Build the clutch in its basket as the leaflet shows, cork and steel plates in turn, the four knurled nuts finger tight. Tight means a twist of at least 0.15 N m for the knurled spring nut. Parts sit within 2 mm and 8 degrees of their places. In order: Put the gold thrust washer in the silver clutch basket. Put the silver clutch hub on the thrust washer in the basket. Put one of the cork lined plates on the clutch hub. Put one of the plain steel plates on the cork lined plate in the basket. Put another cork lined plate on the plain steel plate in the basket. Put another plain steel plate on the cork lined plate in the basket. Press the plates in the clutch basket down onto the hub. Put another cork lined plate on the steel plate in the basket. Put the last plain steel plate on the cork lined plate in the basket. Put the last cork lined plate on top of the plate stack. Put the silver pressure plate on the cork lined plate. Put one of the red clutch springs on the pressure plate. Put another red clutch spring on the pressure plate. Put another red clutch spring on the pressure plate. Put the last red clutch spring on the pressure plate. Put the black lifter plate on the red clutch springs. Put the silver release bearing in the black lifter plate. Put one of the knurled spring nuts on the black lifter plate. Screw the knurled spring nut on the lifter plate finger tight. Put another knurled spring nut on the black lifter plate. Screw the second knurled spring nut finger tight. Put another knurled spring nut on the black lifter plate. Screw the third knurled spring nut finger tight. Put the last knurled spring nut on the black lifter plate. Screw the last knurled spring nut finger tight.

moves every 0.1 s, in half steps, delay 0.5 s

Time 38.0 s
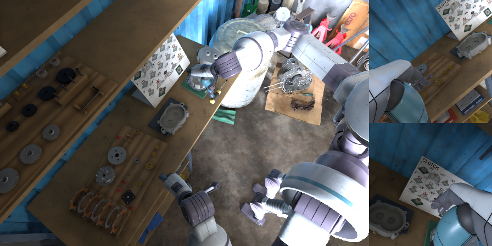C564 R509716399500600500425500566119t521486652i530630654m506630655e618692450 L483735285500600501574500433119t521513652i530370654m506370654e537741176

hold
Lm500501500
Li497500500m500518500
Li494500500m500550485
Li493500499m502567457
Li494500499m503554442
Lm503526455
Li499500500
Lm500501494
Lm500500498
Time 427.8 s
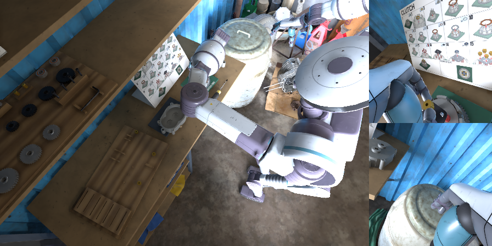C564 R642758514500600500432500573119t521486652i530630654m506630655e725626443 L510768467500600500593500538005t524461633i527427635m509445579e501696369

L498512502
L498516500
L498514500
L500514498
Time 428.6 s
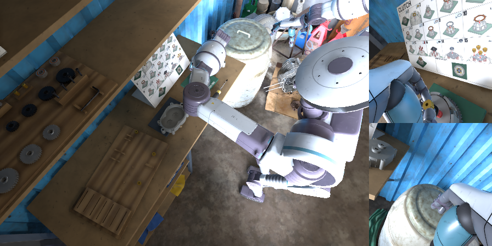C564 R642758514500600500432500573119t521486652i530630654m506630655e725626443 L511772469500600500592500538005t524461633i527427635m509445579e503699372

hold
Lt501497499i501503499
Lt500499500i500501500
Lt500501500i500499500
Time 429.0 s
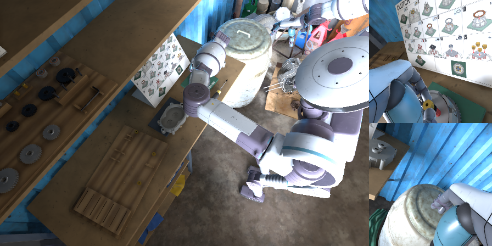C564 R642758514500600500432500573119t521486652i530630654m506630655e725626443 L511774469500600500592500538005t524462633i527427635m509445579e503701372

hold
L500502500t500501500i500499500
Li500499500
Lt500502500i500498500
Lt500502499
L500492500
L500480500t500499500i499498500m500501504
L500476500t500497501m500500507
L502484500m500500507
L502496500m500500508
L500504500m500500506
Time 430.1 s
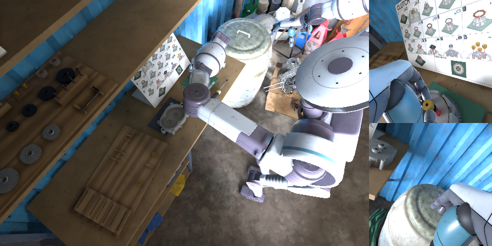C564 R642758514500600500432500573119t521486652i530630654m506630655e725626443 L511774469500600500592500538010t524465633i527424635m509445579e503701372

L500506500m499500505
L500504500
hold
Lm500500501
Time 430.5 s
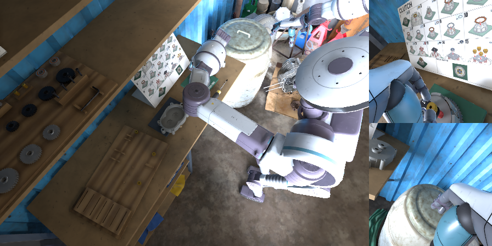C564 R642758514500600500432500573119t521486652i530630654m506630655e725626443 L511770469500600500592500538009t524463633i526422635m509445586e503699371

hold
Lt500497500i500503500
Lt500495500i501505500
hold
Lt500501500i501505500
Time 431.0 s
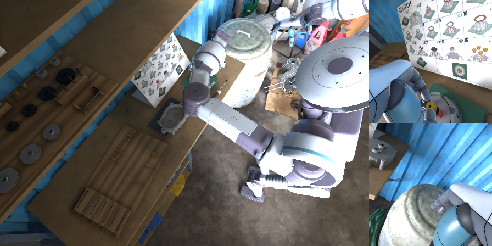C564 R642758514500600500432500573119t521486652i530630654m506630655e725626443 L511771469500600500592500538008t524462634i526422635m508445592e503700371

Lt500500499i500501499
Lt500497498i500503498m500500498
L500502500500512500500m500500496
L500502500498532500500t501495499i501504499e481502475
L500502498500560500500t501495498m500500496e465518454
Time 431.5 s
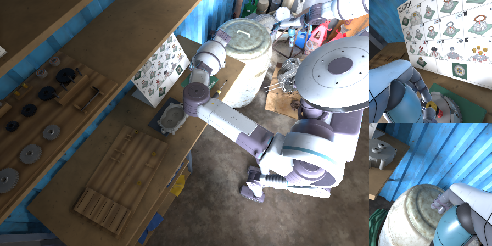C564 R642758514500600500432500573119t521486652i530630654m506630655e725626443 L511771469500600500592500538004t524460634i527425636m508445593e503700371

L498502498500588500500i501505498m500500496e448524424
L496502499500606500500t500495497m500500496
L496502501500614498500t500493497i501507497m500500496e441490401
L498502502502612498500e444484396
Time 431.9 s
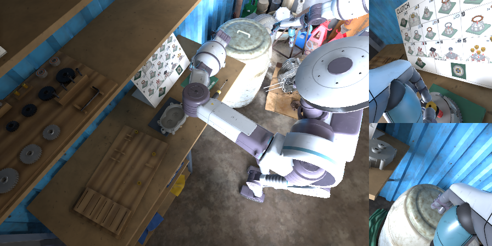C564 R642758514500600500432500573119t521486652i530630654m506630655e725626443 L511771469499600500595501533004t524460633i527426635m508445590e503700371

L498502502502610498500t500492497i501508497m500500497
L500502500502602498500e465498419
L500502500503590495500t500491496i501509496m500499497
L500502502503580495500e481498451
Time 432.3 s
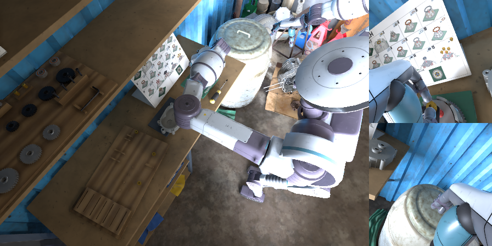C564 R642758514500600500432500573119t521486652i530630654m506630655e725626443 L511771469499600499595501470004t525460633i527426635m508445585e494702358

L500504502501574496500
L502502502502570498500m500500498
L500502500502566498500
L500502500502564498500
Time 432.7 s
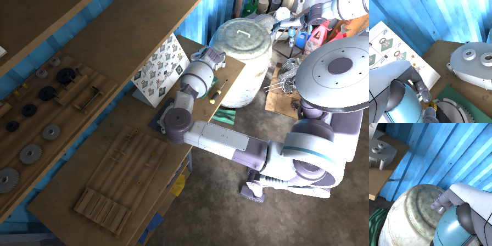C564 R642758514500600500432500573119t521486652i530630654m506630655e725626443 L510771470498600498556500417003t525460634i527426636m508445582e485699341

L502502502500566498500e506536511
L502502502500566498500e510530523
L502504502500566498500
L502502502500570498500e520538545
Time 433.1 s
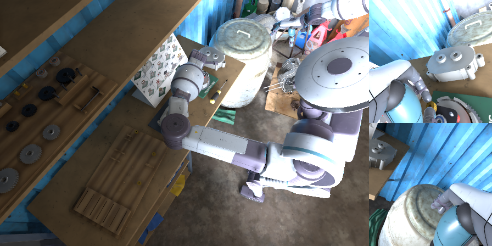C564 R642758514500600500432500573119t521486652i530630654m506630655e725625443 L511771470498600500499500400004t524459634i527426636m508444579e482699334

L502502502498578498500
L502502502498586498500
L504502501498594500500e552518598
L504504501498602500500
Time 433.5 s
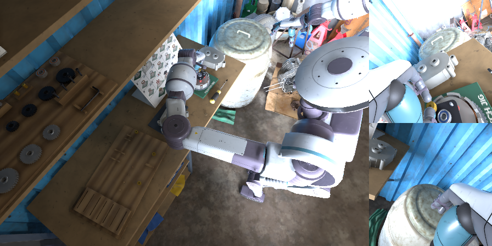C564 R642758514500600500432500573119t521486652i530630654m506630655e725626443 L511771471499600501460500409004t524459634i527426636m508444579e483705336

L504502499496608503500e578484626
L504502499496610503500
L504502499496612503500e598468622
L504502497494610503500
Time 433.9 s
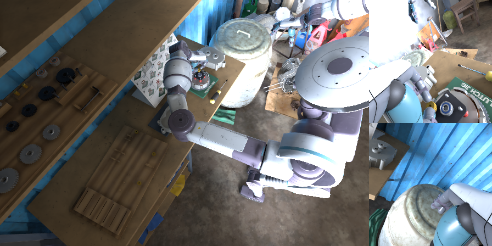C564 R642758514500600500432500573119t521486652i530630654m506630655e725626443 L511771471500600502413501450004t524459634i527426636m508444579e489712347

L504502497495594505500
L502502498497572505500e554474553
L500502498497542505500
hold
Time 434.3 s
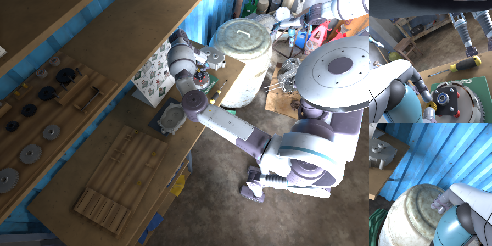C564 R642758514500600500432500573119t521486652i530630654m506630655e725626443 L512771471501600503403500525004t524459633i527426636m508444579e503711370

hold
L500502500498500502500
Lt501492497i501508496
Lt501497499i501503499
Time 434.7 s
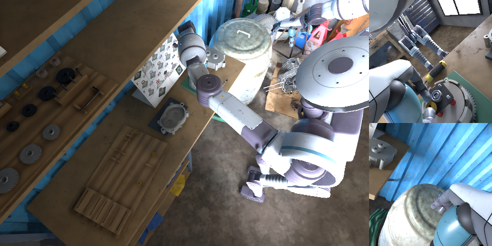C564 R642758514500600500432500573119t521486652i530630654m506630655e725626443 L512771471502600501432500573004t524460633i527426636m508444579e518706386

Lt500501500i500499500
hold
Lt500501500
Lt500502500i500498500
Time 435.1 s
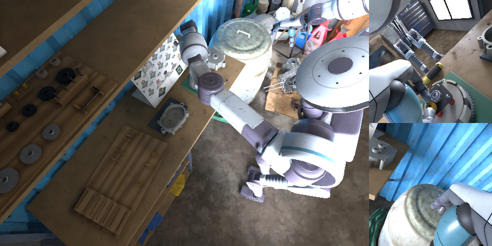C564 R642758514500600500432500573119t521486652i530630654m506630655e725626443 L512771470500600500437500578004t524460633i527426636m508444579e520705388

Lt500503500i500497500
Lt500503500
Lt500501500i499497500m500501506
Lt500499500i499499500m500500507
Lm500500507
L498496500500482500500m500500507
L498492500500458500500m500500506
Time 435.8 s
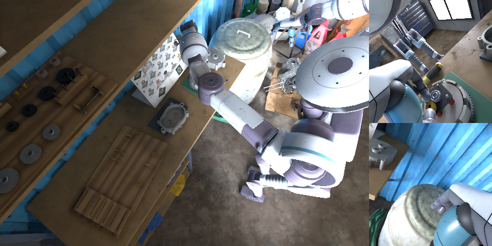C564 R642758514500600500432500573119t521486652i530630654m506630655e725626443 L512771470500600500437500578007t524462633i527424636m508444579e520705388

L496494501502430500500m500501506e447506453
L494498501502406500500m500500503
L492498499502390498500e404518398
L494498499504386497500m500500501e399518382
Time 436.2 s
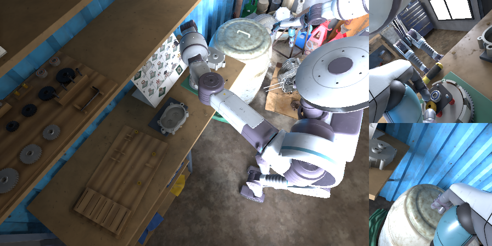C564 R642758514500600500432500573119t521486652i530630654m506630655e725626443 L512771470500600500436500577008t524462633i526422636m508445586e520705388

L496496499504386497500
L498496498504388497500e417506369
L498498498506394497500
L498498498506404497500e446470394
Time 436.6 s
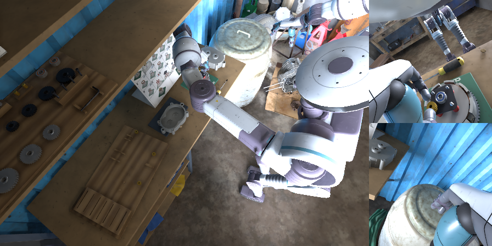C564 R642758514500600500432500573119t521486652i530630654m506630655e725626443 L512770471498600500406499533008t524462633i526422636m508446592e511706380

L499498496506414497500e459446418
L500496498506426497500
L500502498506436499500e482436459
L498500498504440499500
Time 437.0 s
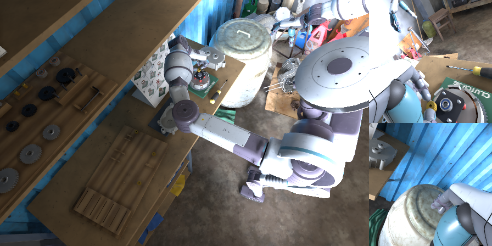C564 R642758514500600500432500573119t521486652i530630654m506630655e725626443 L511770471498600498407497464008t524462633i526422636m508446593e493708356

L498498498502442500500
L501500496502444500500
L502498498502446502500e504448497
L502500498502446502500e499490496
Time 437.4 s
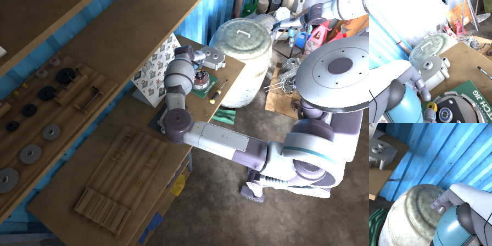C564 R642758514500600500432500573119t521486652i530630654m506630655e725626443 L511770471500600499450499413008t524462633i526422636m508446593e485699340

L499504496500442500500e495536495
Re504500501 L498498498500432502500e493574497
L500502498500422502500e500596512
L500502498500410502500
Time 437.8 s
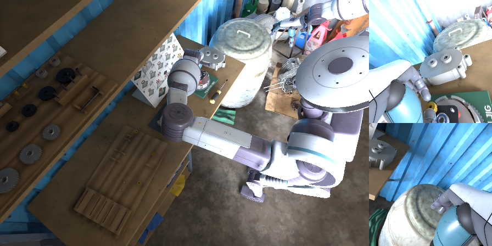C564 R642758514500600500432500573119t521486652i530630654m506630655e726626443 L510770470500600500489500401008t524462633i526422636m508446593e484684337

L500498500500400502500
L504500499499394504500
L506502499497390505500e549514599
L504500499496388503500
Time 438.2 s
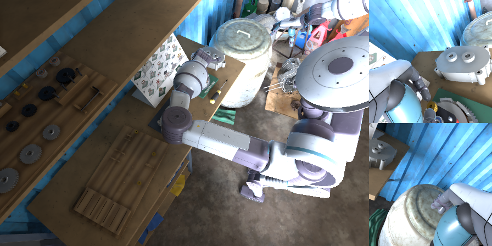C564 R642758514500600500432500573119t521486652i530630654m506630655e726626443 L511770469501600500534500406008t524462633i526422636m508446593e483689336

L504500499496388503500e564524604
L504502499494400503500e561514590
L504504499494420503500e554508573
L504506499496448503500
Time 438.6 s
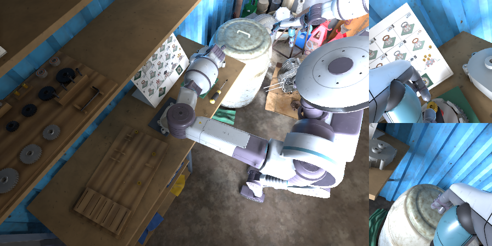C564 R642758514500600500432500573119t521486652i530630654m506630655e725626443 L511770469501600501587500451008t524462633i526422636m508446593e487699346

L504504499496476503500
hold
hold
hold
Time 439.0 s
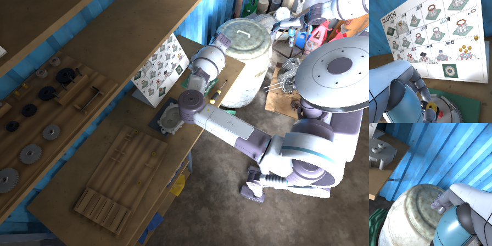C564 R642758514500600500432500573119t521486652i530630654m506630655e725625443 L511770469501600501597499523008t524462633i526422636m508446593e498704365

Lt500497500i500504500
Lt501495500i501505500
Li501505500
Lt500501499i500501499
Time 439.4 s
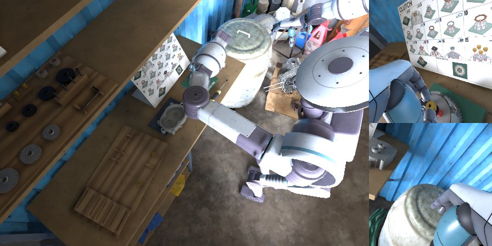C564 R642758514500600500432500573119t521486652i530630654m506630655e725626443 L511771469499600500592501539008t524462633i526422636m508446593e503705371

Lt500498498i500504498m500500499
Lm500500497
L498500500500512500500t501497499m500501496
L498500500500534500500t501496499m500500496
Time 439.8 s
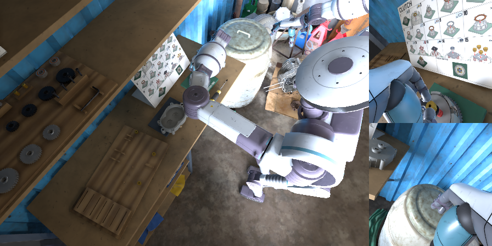C564 R642758514500600500432500573119t521486652i530630654m506630655e725626443 L512771469499600500592501539004t524460634i527425636m508446593e503705371

L496500499500562500500m500500497
L496502499500588498500m500499497
L496502499500606498500i501504499e438494408
L496502501502612498500
L496502501502612498500e444498396
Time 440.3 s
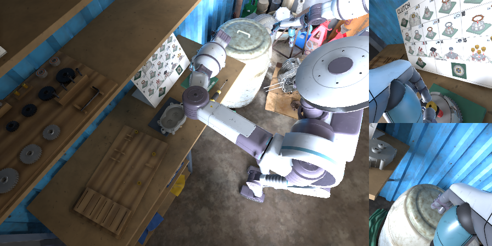C564 R642758514500600500432500573119t521486652i530630654m506630655e725626443 L511771469499600500594501533004t524460633i527426635m508446590e503705371

L496502501502610498500
L498502502502604498500e465496417
L500502502504592497500
L500502500503582495500e484496454
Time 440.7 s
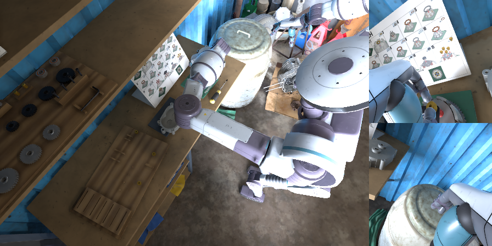C564 R642758514500600500432500573119t521486652i530630654m506630655e725625443 L511771469499600499595501470004t525460633i527426635m509445586e494702358

L500504500501574496500
L500502500502570498500
L500504502502566498500
L500504502502564498500
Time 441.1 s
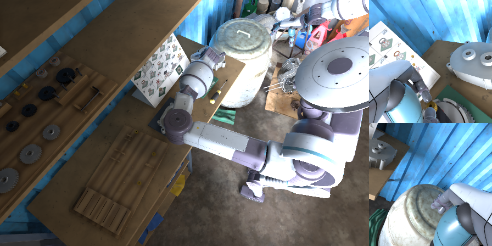C564 R642758514500600500432500573119t521486652i530630654m506630655e725625443 L510771470498600499548500412004t525460634i527426636m509445586e485700340

L500504502499564496500
L500504500499566496500e510534523
L502504500500566498500
L502502500498572500500e521532549
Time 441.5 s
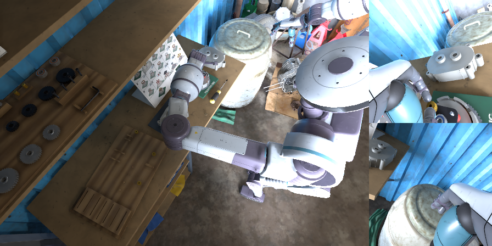C564 R642758514500600500432500573119t521486652i530630654m506630655e725626443 L510771470498600500504500400004t525460633i527426636m509445586e482700334

L502504500498580500500
L502504502498586498500
L502504500498594498500e552512598
L504504499496602501500
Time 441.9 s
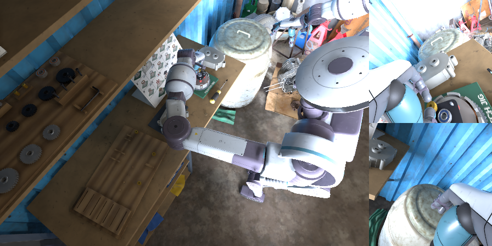C564 R642758514500600500432500573119t521486652i530630654m506630655e725626443 L510771471499600501453501412004t525460633i527426636m509445586e483706336

L504504499496608503500m500500499
L504504499496612503500e590476628
L502504498496612503500
L502504498496610503500t501495498i501505498m500500499
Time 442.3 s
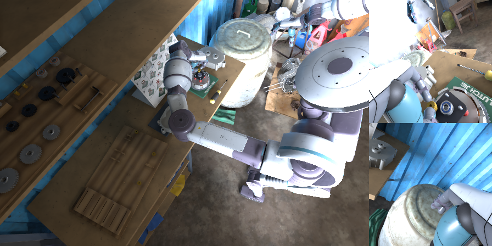C564 R642758514500600500432500573119t521486652i530630654m506630655e725625443 L511771471500600502413501451004t524460633i527425636m509445586e489713347

L502502498494592503500e581474579
L502502498495570505500t501494497i501506497m500500498e556468553
L500502498497540505500
Lt501492497i501507497m500500497
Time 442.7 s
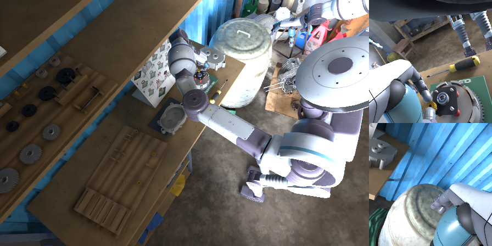C564 R642758514500600500432500573119t521486652i530630654m506630655e725626443 L512771471501600502401500517004t524460633i527426636m509445586e504711371

L498502498
Lt501491497i501508497m500499497
Lt501493497i501507497
Lt501497499i501503499m500500501
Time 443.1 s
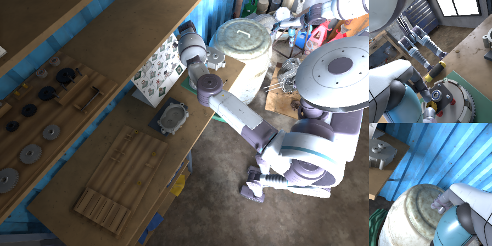C564 R642758514500600500432500573119t521486652i530630654m506630655e725625443 L512771471501600501435500576004t524460633i527426635m509445584e519706387

Lt501500500i501500500
Lt500501500i500499500
Lt500502500
Lt500502500i499498500
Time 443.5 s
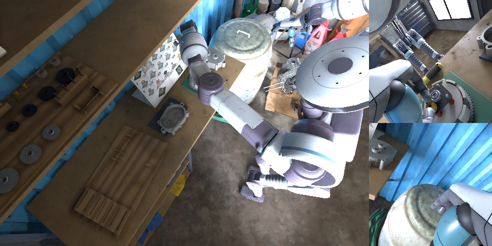C564 R642758514500600500432500573119t521486652i530630654m506630655e725626443 L512771470500600500437500578004t523460633i527426635m509445581e520705388

Lt500502500i499497500
Li500497500
Li500498500m500501502
Lt501500500m500501506
L500500500500498500500m500500507
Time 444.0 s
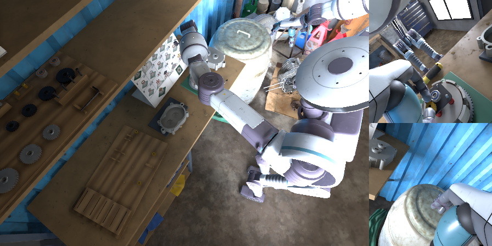C564 R642758514500600500432500573119t521486652i530630654m506630655e725625443 L512771470500600500437500578005t523461633i527425635m509445582e520705388

L500496500500480500500m500500507
L498492500500456500500m500500505e474500478
L496494501500426500500m500500503e449506452
L494498501502402500500
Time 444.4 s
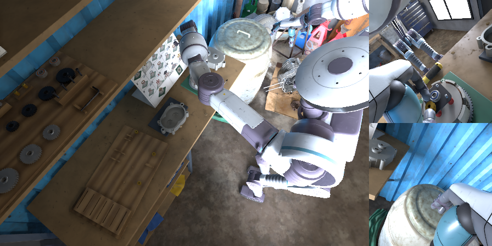C564 R642758514500600500432500573119t521486652i530630654m506630655e725625443 L512771470500600500437500578008t523462633i527422635m509445583e520705388

L494502499502390498500e403522394
L491498498504386497500m500500501
L493496497504386497500e405510369
L498496498506388497500
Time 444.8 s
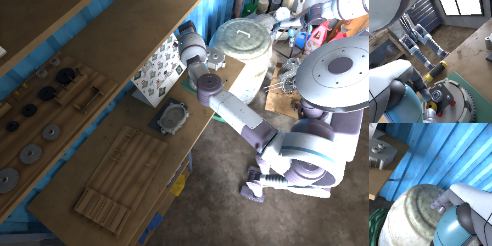C564 R642758514500600500432500573119t521486652i530630654m506630655e725626443 L512770471499600500427500568008t524462633i527422635m509446591e518705386

L500496498506396497500e434490382
L500498498506406497500e448466402
L498496498506416497500e461440422
L500500498506426497500
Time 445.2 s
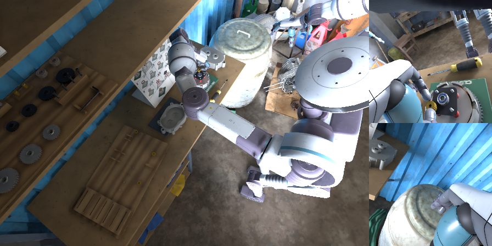C564 R642758514500600500432500573119t521486652i530630654m506630655e725625443 L511771471498600499400498501008t524462633i526422635m509446592e501708368

L500498498506434497500e482434459
L502502498504440499500
L497498496502442500500e502410489
L498496498502444500500e510412500
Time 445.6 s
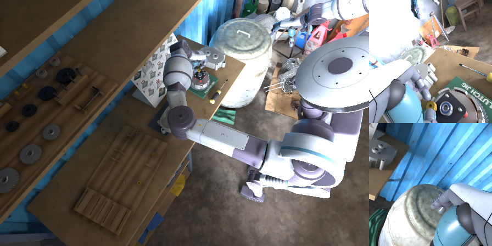C564 R642758514500600500432500573119t521486652i530630654m506630655e725625443 L510770471498600498426498433008t524462633i526422635m509446593e487704346

Re504502501 L502498498502446502500e506452499
L504504497500448502500e497502494
Re493498497 L499504496500442502500e493542493
L495500497500432502500e491574496
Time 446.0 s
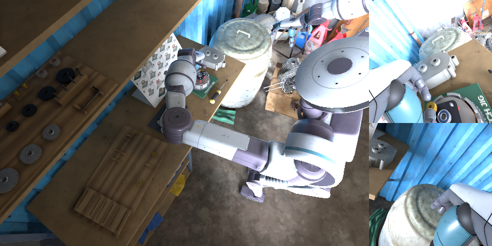C564 R642758514500600500432500573119t521486652i530630654m506630655e724625443 L510771470500600499466499406008t524462633i526422635m509446593e484690337

L498498498502422502500e497588507
L502502498500412502500
L502498500498402502500
L504498501499394504500
